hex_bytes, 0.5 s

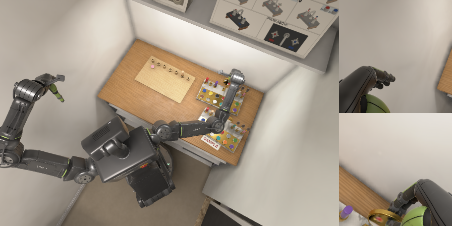R 412 1124 623, -1 100 0, 42 0 91, 3, tips 15 36 124, 23 54 126, 6 55 126, -10 43 56, -22 42 51. L -522 769 377, 0 100 0, 47 0 -88, 96, tips 15 12 123, 21 -106 124, 4 -106 125, -13 -107 122, -28 -104 102. Base. Camera 1304, 0 95 32, 100 0 0

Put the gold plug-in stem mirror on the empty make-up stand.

81184383D7E9807825FFF800800800800800800800800800800800800800800800800800800800800800000800800800800800800800800800800800800800800800800800800
